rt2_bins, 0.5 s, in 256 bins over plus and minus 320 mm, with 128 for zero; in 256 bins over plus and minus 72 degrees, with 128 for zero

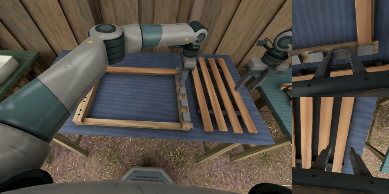R 558 -459 87, 1 0 -100, 0 -100 0, 55. L 634 -167 59, 0 0 -100, 100 0 0, 44. Base. Head 3 54. Camera 125 2 578, 59 3 -81, 5 -100 0

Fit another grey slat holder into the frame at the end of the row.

0 128 128 128 128 128 128 146 129 128 131 128 128 128 188 128 128 128 128 128
